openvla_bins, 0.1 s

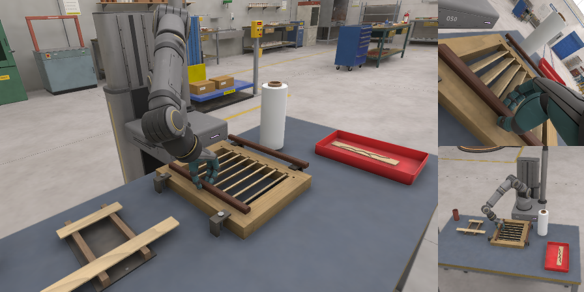R -35 89 672, 3 90 44, 71 -33 62, 19, tips 12 21 104, 20 52 105, 6 52 105. Base. Camera 420, -3 -90 -44

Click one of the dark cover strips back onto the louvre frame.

126 124 124 128 128 128 138 128 123 128 128 133 128 128 133 128 128 128 128
